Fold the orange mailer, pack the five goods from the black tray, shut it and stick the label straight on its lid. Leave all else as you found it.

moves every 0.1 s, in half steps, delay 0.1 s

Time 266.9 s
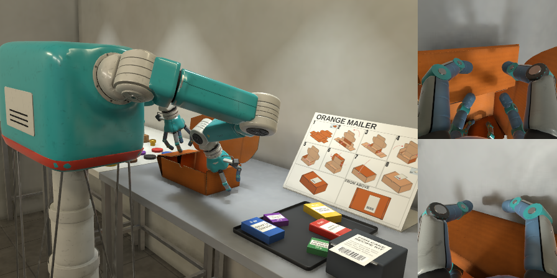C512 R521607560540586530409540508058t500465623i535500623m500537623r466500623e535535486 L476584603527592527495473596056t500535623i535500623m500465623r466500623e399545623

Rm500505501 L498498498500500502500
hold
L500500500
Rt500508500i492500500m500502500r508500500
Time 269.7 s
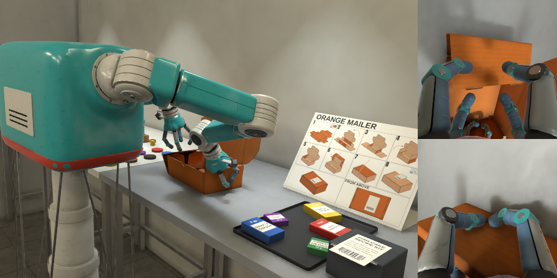C512 R521607560542586530409540510016t500487616i512500615m500516617r488500616e534537487 L475583603526593527495473596056t500535623i535500623m500465623r466500623e400544623

R498502498t500492504i505500504m500504503r495500503
R498498498500500502500t500492504i508500504m500507503r492500503
R498494498502498502500t500500502i502500503m500502502r498500502
R498492498502498502500t500502501i500500502m500501502r499500502
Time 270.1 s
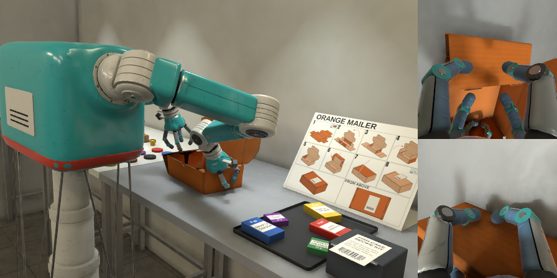C512 R520608560540587530408539510028t500478620i517500619m500520619r483500619e535537486 L476583603526593527495474596056t500535623i535500623m500465623r466500623e400544623

R500492500504498502500t500502500i500500501m500500501r500500501
R498492500504498504500t500499501i502500501m500501501r498500502
R498492500504496504500t500500501i502500501
R498492500504496502500m500499500
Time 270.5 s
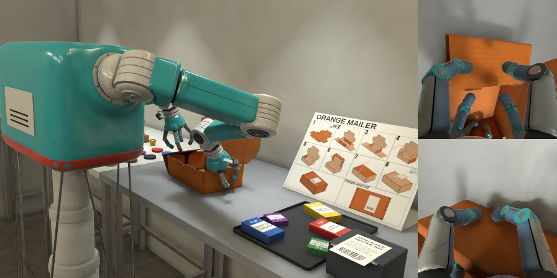C512 R520606560537587533407536509029t500479622i518500621m500522621r482500621e535536484 L476583603526593527495474596056t500535623i535500623m500465623r466500623e400544623

Ri500500501
Rt500502500i499500500m500498500r501500500
hold
Ri498500500m500497500
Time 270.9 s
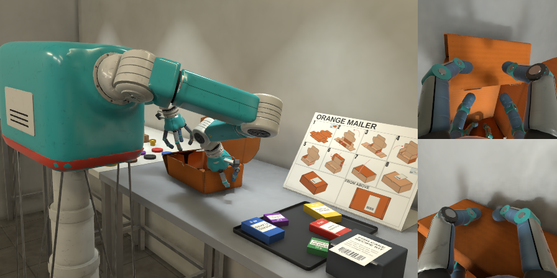C512 R520606561536587534407535508029t500479622i518500621m500522622r481500621e536536483 L476583603526593527495474596056t500535623i535500623m500465623r466500623e400544623

Rt500502499r502500500
hold
R496496498t500503499m500497499
Ri499500500
Rm500497499
Rm500496499
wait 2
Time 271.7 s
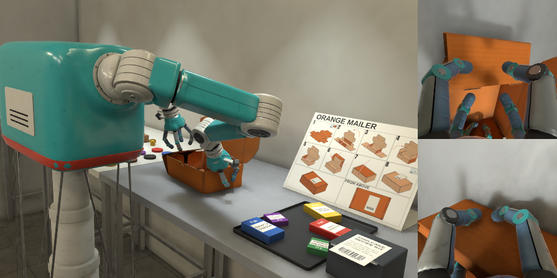C512 R520606560536587534407535508027t500480622i517500622m500521622r483500621e536536483 L476583603526593527495474596056t500535623i535500623m500465623r466500623e400544623

Rt500506498i493500497m500491496r506500498
Rt500511495i486500493m500483492r513500493
Rt500514493i482500490m500480489r517500490
Ri486500492m500484491r514500492
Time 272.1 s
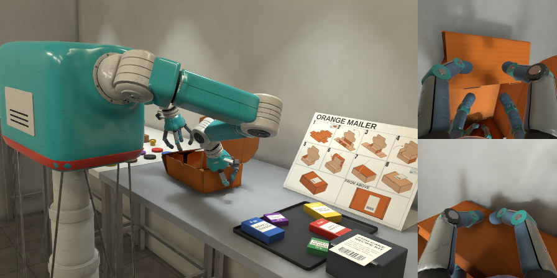C512 R520606560536587534407536508016t500485621i512500620m500515620r488500619e536536483 L476583603526593527495474596056t500535623i535500623m500465623r466500623e400544623

Ri486500493m500485492r514500493
Rt500509496i486500492
Rm500485492
hold
Rm500485491
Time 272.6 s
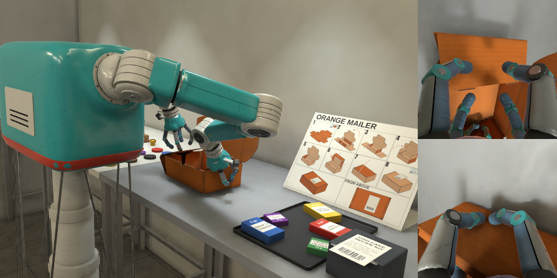C512 R520606560536587534407536508014t500487620i512500620m500514620r488500620e536536483 L476583603526593527495474596056t500535623i535500623m500465623r466500623e400544623

Rt500509495
hold
R498500500500504500500
R498500500498510500500
R498500500498512498500e494502518
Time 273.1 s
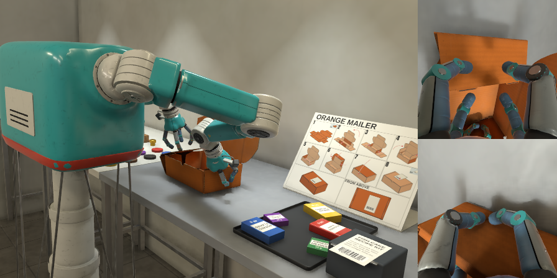C512 R520606560537587533407536510014t500487621i512500620m500514620r488500620e535536483 L476583603526593527495473596056t500535623i535500623m500465623r466500623e400544623

R498502500498510498500
R498506500498506500500i486501493m500485491r514501493
R498510498
R498514498500502500500
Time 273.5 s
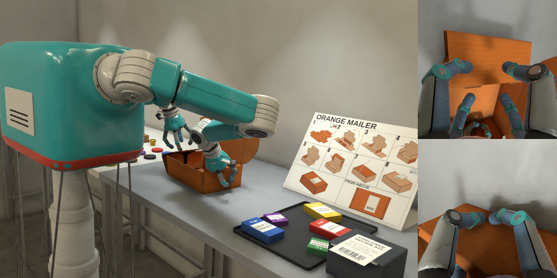C512 R520607561540587530408537515013t500487621i512500620m500514619r488500620e534537486 L476583603526593527495473596056t500535623i535500623m500465623r466500623e400544623

R498520498t500510494i487501493r513501492
R498526498
R498530498t500509495i485500492m500487494r514500492
R498530496
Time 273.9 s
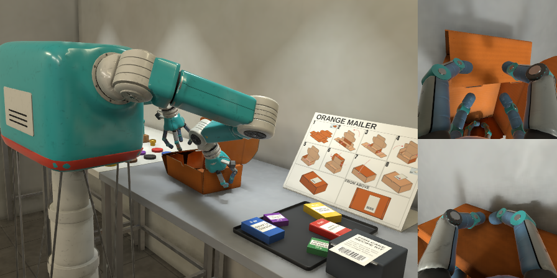C512 R520607561541586530409537516013t500487620i512500620m500513619r488500619e534537486 L475583603526593527495473596056t500535623i535500623m500465623r466500623e400544623

hold
hold
R498522496t500508496i487500493m500490495r512500494
R498516498t500506497i489500494m500491496r510500495
R498510496i490500495m500493497r509500496
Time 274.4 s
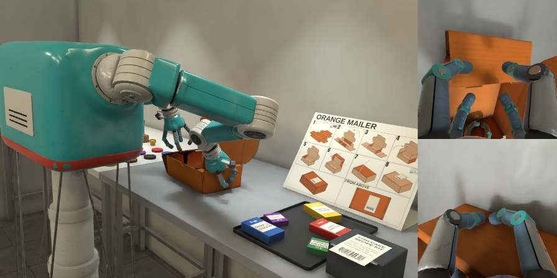C512 R520607561540586530408537516013t500487620i512500620m500513619r488500620e534538486 L475583603526593527495473596056t500535623i535500623m500465623r466500623e400544623

R498504496t500505498i491500496r508500497
R498498498i492500496m500494498r507500497
R498492498t500504498i493500497
hold
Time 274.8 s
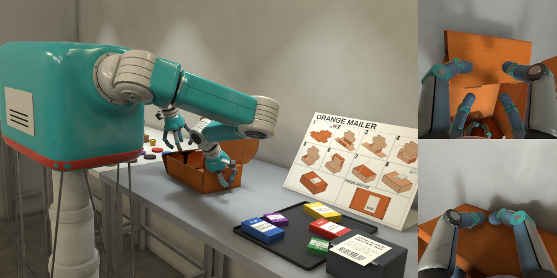C512 R519607561540587530408537516014t500486621i512500620m500514620r488500620e534537486 L476584603526593527495474596056t500535623i535500623m500465623r466500623e400544623

R500494498m500494497r507500497
hold
Ri494500497r506500497
Rt500504498m500495497 L500498498t500504500i505500500m500495500r495500500
R498500500 L507496493494502501500t500513500i513500500m500487500r487500500
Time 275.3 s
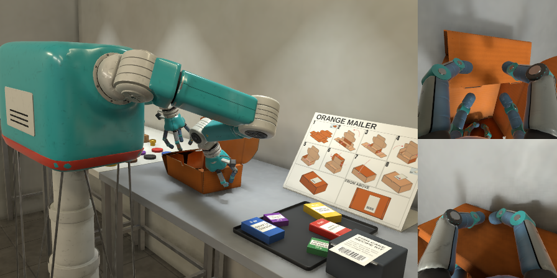C512 R520607560540587529408537516014t500486621i512500621m500514620r488500620e534537486 L476583603526593527495474596056t500535623i535500623m500465623r465500623e400544623

R498502500 L515494487490506503500t500521500i521500500m500479500r479500500
R498504498 L519494488488506505500t500525500i526500500m500474500r474500500
R500504498 L519494486488506505500t500522500i523500500m500477500r477500500
R500506498 L519494486488506505500r485500499
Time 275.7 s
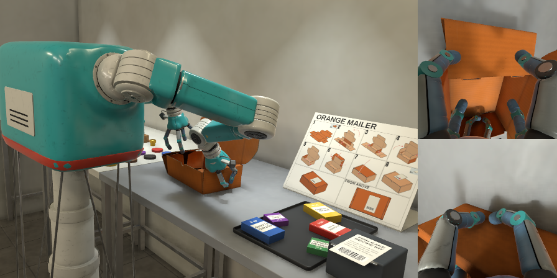C512 R519607561540587530408537516014t500486621i512500620m500514620r488500620e534537486 L479583601524595519499481598103t500559623i558500624m500443624r442500624e402544622

R500508498 L519496486488508503500
R500510498 L519496488488508505500
R500512498 L519496488488506505500
L519496488488506505500
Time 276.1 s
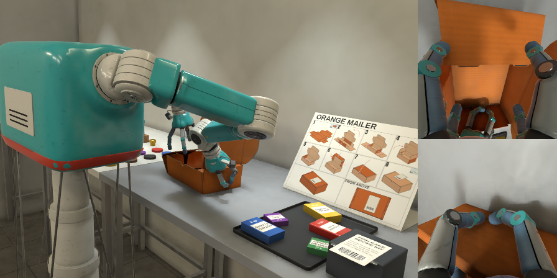C512 R520607561540587530408537516014t500486621i512500620m500514619r488500620e534538486 L483582598522597509505490599123t500568623i568500623m500432624r432500623e406543620

L519496488488506505500
L521494488488506505500
L521496486490506505500
L519496488490506505500
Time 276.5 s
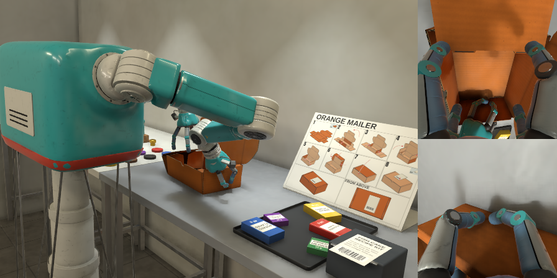C512 R520607561540587530408537516014t500486621i512500620m500514619r488500620e534538486 L487582595518598499510500600123t500568623i568500623m500432624r432500623e410542617

L519496488488506505500
L519496490488506503500
L519498488488506503500
L517502489490504503500
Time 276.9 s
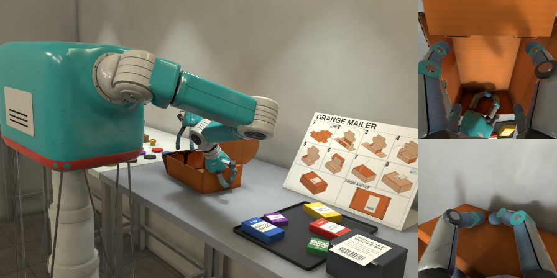C512 R520607561540587530408537516014t500486621i512500620m500514619r488500620e534538486 L491581592515598489514509599123t500568623i568500623m500432624r432500623e414541614

L515506491494504503500
L510514495496504502500
L506520495496502502500
L502524498
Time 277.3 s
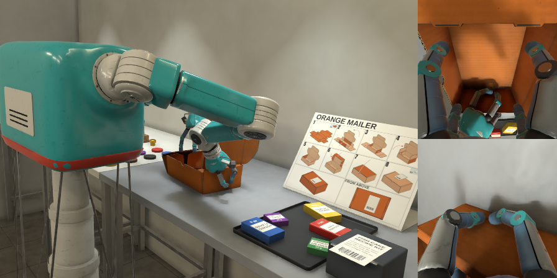C512 R520607561540587530408537516014t500486621i512500620m500514619r488500620e534538486 L494584590513598484517514598123t500568623i568500623m500432624r432500623e417540611

Rm499496499 L500524502498500498500
L493518507492500495500
L486512517487500491500
L482502527483500486500
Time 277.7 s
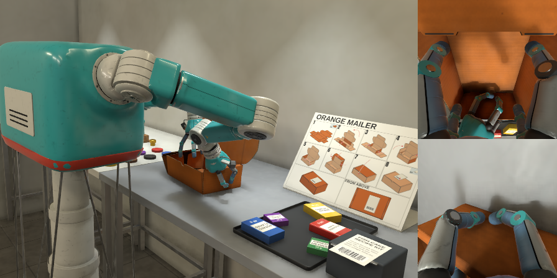C512 R520607561540587530408537516014t500486621i512500620m500514619r488500620e534538486 L493589591514597479517518597123t500568623i568500623m500432624r432500623e416544611

L479496530477500484500
L482492527473500482500
L484492521471500481500
L489490515472500479500
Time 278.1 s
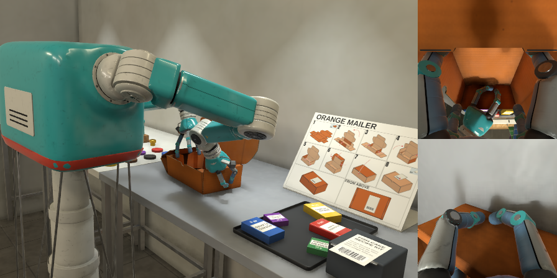C512 R520607561540587530408537516014t500486621i512500620m500514619r488500620e534538486 L489588596526589464520532593123t500568623i568500623m500432624r432500623e406549616

L493488513470500479500
L493488511470500479500
L491488511470500479500
L491490511470500479500
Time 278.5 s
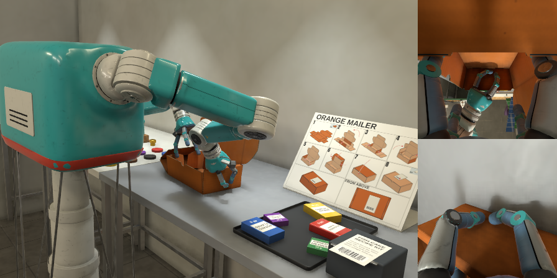C512 R520607561540587530408537516014t500486621i512500620m500514619r488500620e534538486 L488585598539574446527547584123t500568623i568500623m500432624r432500623e397556618

L493490511468500479500
L493488511468500477500
L491488511470498477500
Ri495500498m499495498 L491488513470498479500
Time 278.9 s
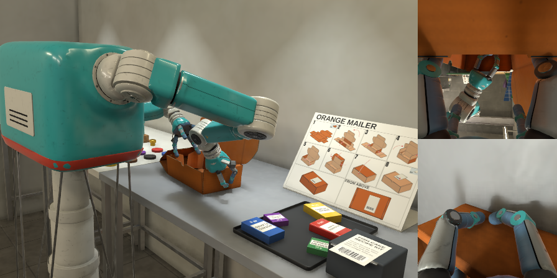C512 R520607561540587530408537516014t500486621i512500620m500514619r488500620e534538486 L486582601550552431536560571123t500568623i568500623m500432624r432500623e392562616

L493490511472500479500
Rm499495498 L495494506481500486500
Rm499495498
Rm499495498
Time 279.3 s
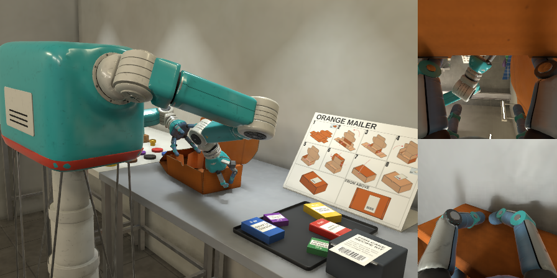C512 R520607561540587530408537516014t500486621i512500620m500514619r488500620e534538486 L485581602555534424543566561123t500568623i568500623m500432624r432500623e390566613

Rm499495498 L502498500
Rm499495498
Rm499495498 L502504500
Rm499495498 L502510500
Rm499495498 L502512500
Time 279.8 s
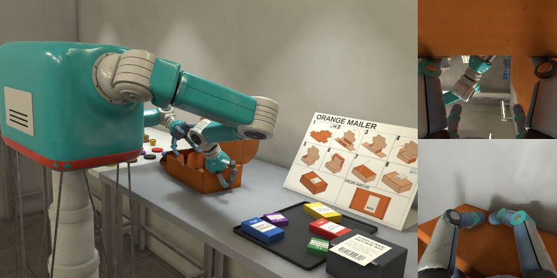C512 R520607561540587530408537516014t500486621i512500620m500514619r488500620e534538486 L485581602555534424543566561123t500568623i568500623m500432624r432500623e390566613

Rm499495498 L500510500
Rm498495498 L500506500
Rm498495498
Rm498495498 Li501500499
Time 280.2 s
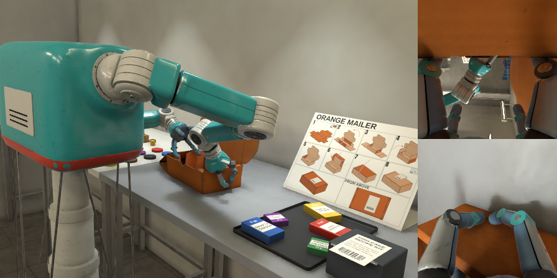C512 R520607561540587530408537516014t500486621i512500620m500514619r488500620e534538486 L485583602555534424543566561122t500568623i568500624m500432624r432500623e390567612

Rm498495498
Rm498495498 Lt500496499i497500499m500503499r505500500
Rm498495498 L500502500t500488500i489500500m500511500r512500500
Rm498495498 L500504502i489500500m500511500r512500500
Rm498495498 L498506502t500492502i491500502m500509502r509500502
Ri496500498m498495498 L498504502t500481501i469500499m500532499r531500499
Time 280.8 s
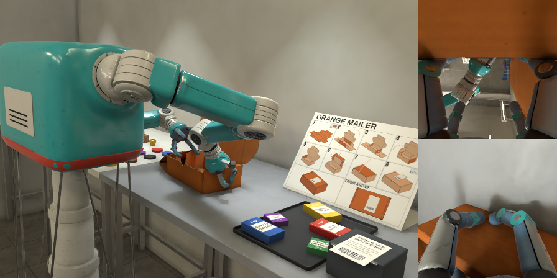C512 R520607561540587530408537516014t500486621i512500620m500514619r488500620e534538486 L485584603555534424543566561100t500556624i556500624m500443624r444500623e390567612

Rm498495498 L498506502t500467496i450500488m500551489r550500489
Rm498495498 L500506502t500464490i448500480m500553481r552500480
Rm498495499 Lt500512499i519500500m500482500r482500500
Rm498495499 L500500500t500533501i540500507m500460506r460500507
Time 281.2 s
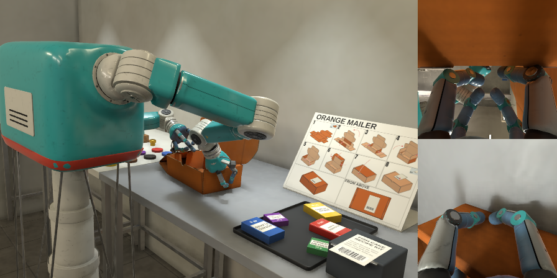C512 R520607561540587530408537516014t500486621i512500620m500514619r488500620e534538486 L485585603555534424543566561020t500523619i509500613m500490614r490500613e390567612

Rm498495499 Lt500540501
R500498500500500500500m498495498 L500498500t500528496
Ri496500499m498495498 Lt500519496i511500499r492500499
Rm498495497 Li507500499
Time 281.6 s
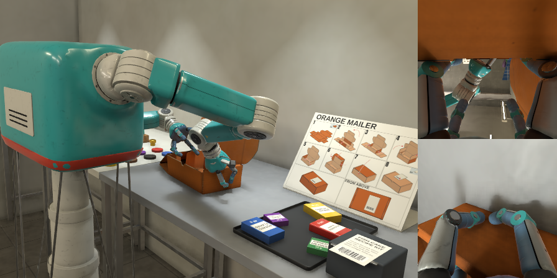C512 R519607561540587530408537516014t500486621i512500620m500514620r488500620e534538486 L485584603556534424543565562102t500563622i552500624m500447623r447500624e390567612

Rm498495497 Lt500504499i505500499m500499500
Rm498495497 Lt500499500
Rm498495498 Lt500497501
Rm498495498 L500508500t500495501
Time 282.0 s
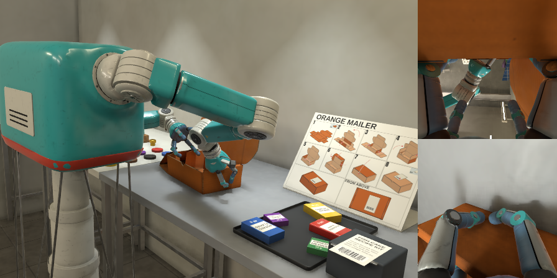C512 R519607561540587530408537516014t500486621i512500620m500514620r488500620e534538486 L485584603556535425543565562108t500566621i556500623m500445623r445500623e390567612

Rm498495498 L498508498496502502500t500494502
Rm498495497 L498508498494502501500t500494501i500500499
Rm498495497 L498510498t500495501
Rm498495498 L498512500t500496501
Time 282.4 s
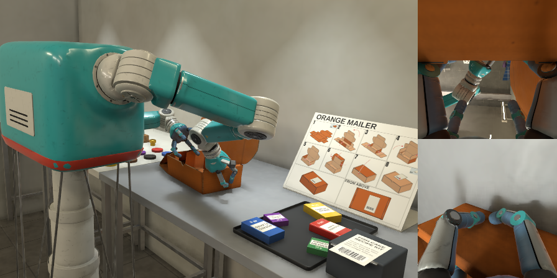C512 R519607561540587530408537516014t500486621i512500620m500514620r488500620e534538486 L485584603555534424543566561100t500558623i556500623m500445623r445500623e391566612

Rm498495498 L496514500t500497501i501500500
Rm498495498 L496516500t500497500
Rm498494497r507500496 L496518500
Rm498494497 L496518500i503500500
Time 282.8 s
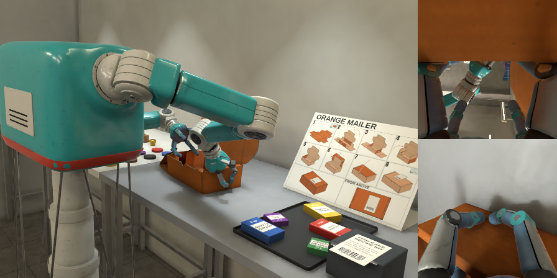C512 R519607561540587530408537516014t500486621i512500620m500514620r488500620e534538486 L485585603555534424543567561095t500553624i553500623m500445623r445500623e391566612

Rm498494497 Lt500501500
Rm498495498 Lt500502500i504500500
Rm498495498 Lt500503500
Rm498495498 Li505500499
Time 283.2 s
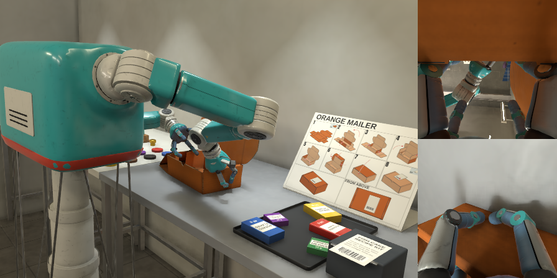C512 R519607561540587530408537516014t500486621i512500620m500514620r488500620e534538486 L485585603554535424543567561094t500553624i553500624m500445623r445500623e391566612

Rm498494498 L498514502494500497500t500509499i511500498m500495500r495500500
Rm498494497 L498508504487502491500t500517498i520500497m500488500r488500500
Rm498494497 L499502506481502486500t500518498i522500497
Rm498495497 L499494506477502484500t500515498i517500497
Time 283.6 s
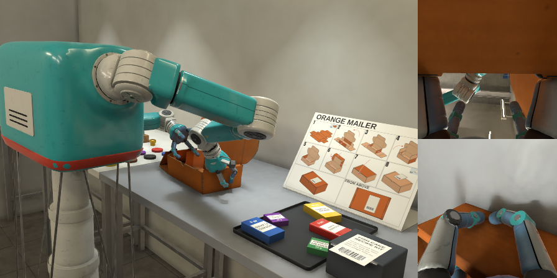C512 R519607561540587530408537516014t500486621i512500620m500514620r488500620e534538486 L485584604555530422545568558112t500564623i564500623m500438623r438500624e391566612

Rm498495497 L500492504477500484500t500508498i510500497
Rm498495497r506500497 L498488502479500484500i504500499
Rm498495498 L496488502483500486500t500500499i495500501
Rm498495498 L498488502485500491500t500499500i491500503
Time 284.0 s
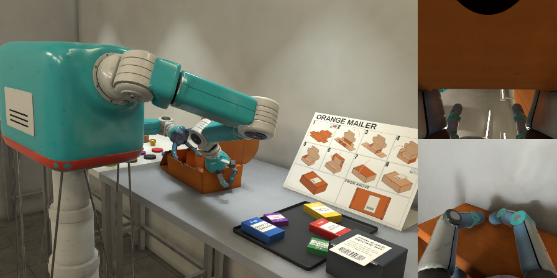C512 R519607561540587530408537516014t500486621i512500620m500514619r488500620e534538486 L485583605557513419552571548126t500574621i577500620m500434623r434500623e393568609

Rm498494498 L498490502487500493500t500493502i491500504m500504501r504500501
Rm498494497 L498492502491500493500t500485504i484500505m500514502r514500502
Rm498494497 L498494502493500493500t500479504i476500505m500525502r524500502
Rm498494497 Lt500499500i502500499m500496499r495500499
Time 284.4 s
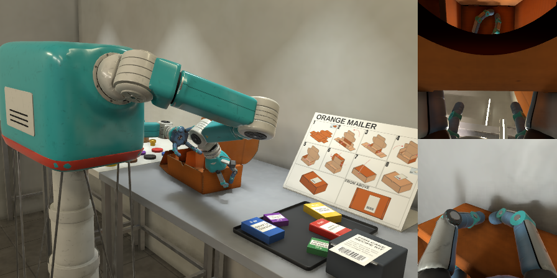C512 R519607561540587530408537516014t500486621i512500620m500514620r488500620e534538486 L484581605558502418556571542109t500564624i563500625m500441625r441500625e395568608

Rm498495497 Lt500507498i508500497m500488498r488500498
Rm498495497 Lt500512498
Rm498494497 Lt500508498i505500498
Rm498494498
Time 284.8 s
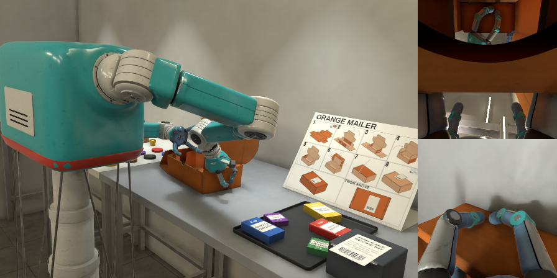C512 R519607561540587530408537516014t500486621i512500620m500514619r488500620e534538486 L484581605558501418557571541119t500567623i566500624m500435624r435500624e395568608

Rm498494498
Rm498494498 L498496500
Rm498494497 L498494500t500501499
Rm498494497 Lt500499500
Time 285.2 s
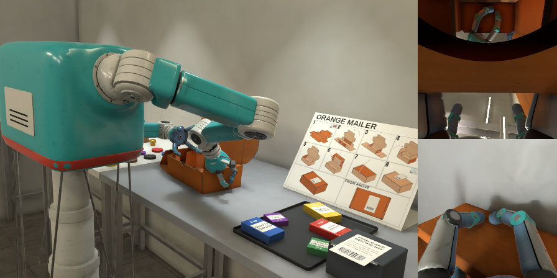C512 R519607561540587530408537516014t500486621i512500620m500514620r488500620e534538486 L484580605558501418557571541123t500570622i567500623m500434623r434500623e395568608

Rm498494497 L500496498t500497501
Rm498495497 L500496498
Rm498494497
Rm498494497 Lt500499500
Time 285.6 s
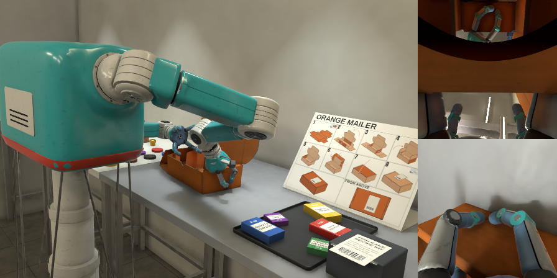C512 R519607561540587530408537516014t500486621i512500620m500514620r488500620e534538486 L484580605558501418557571541120t500568623i567500623m500434623r434500623e395568608

Rm498494497
Rm498494497 L498496498
Rm498494497 L496496498
Rm498494497
Rm498494497
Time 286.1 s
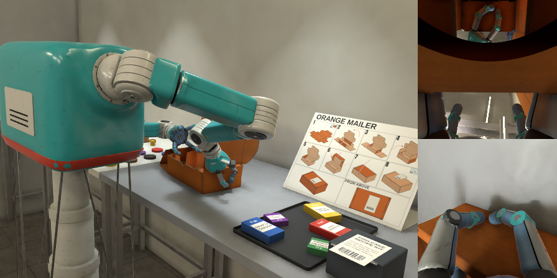C512 R519607561540587530408537516014t500486621i512500620m500514620r488500620e534538486 L484580605558501418557571541120t500567623i567500623m500434623r434500623e394568608

Rm498494497
Rm498494497
Rm498494497 L500500498
Rm498494497 L502504498502500500500
Rm498494497 L504508496
Rm498494497 L502510496t500500501
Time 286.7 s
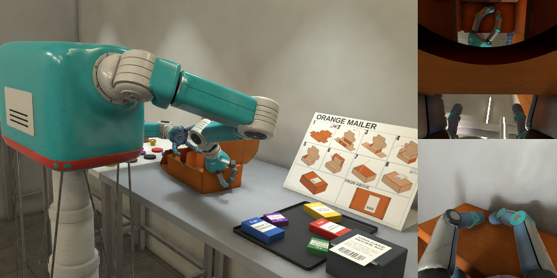C512 R519607561540587530408537516014t500486621i512500620m500514620r488500620e534538486 L484580605558502418557571542120t500567623i567500623m500434623r434500623e395568608

Rm498494497 L500510498
Rm498494497 L500508498
Rm498494497 Lt500502499
Rm498494497
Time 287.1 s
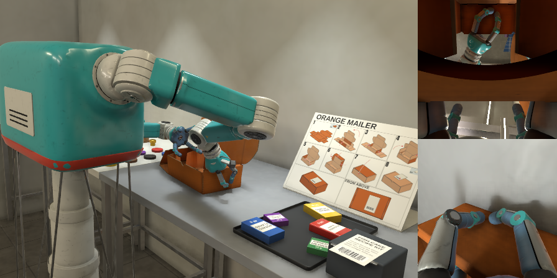C512 R519607561540587530408537516014t500486621i512500620m500514620r488500620e534538486 L485581605558502418557571542118t500565624i566500624m500434623r434500623e395568607

Rm498494497 Li502500499
Rm498494497 Lt500494499i494500499m500508500r508500500
Rm498494497 L500510496500502502500t500490499i490500499m500512500r512500500
Rm498494497 L501512494502502504500t500491499i490500499m500512500r511500500
Rm498494497 L503512494502500504500t500494499i497500499m500505500r504500500
